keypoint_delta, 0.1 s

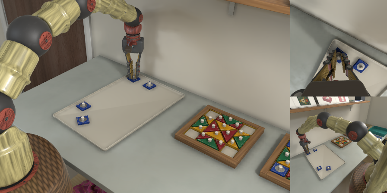R -48 797 1380, 1 100 0, 98 0 -18, 15. Base. Camera 832, 0 56 83, 100 -1 0

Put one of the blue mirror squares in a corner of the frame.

R500500500507500499493500501 B500500500
